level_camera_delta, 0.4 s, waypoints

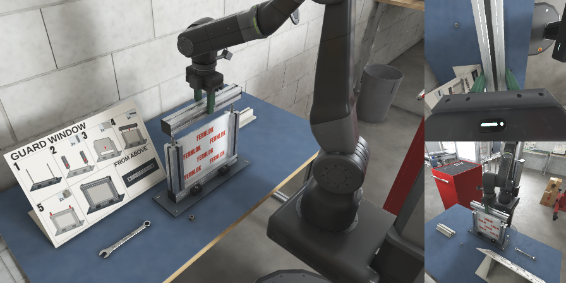R -20 542 895, 0 100 0, 72 0 -70, 40. Base. Camera 1608, 0 60 80, 100 -1 0

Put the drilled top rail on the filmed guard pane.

R500509499500500500461 B500500500
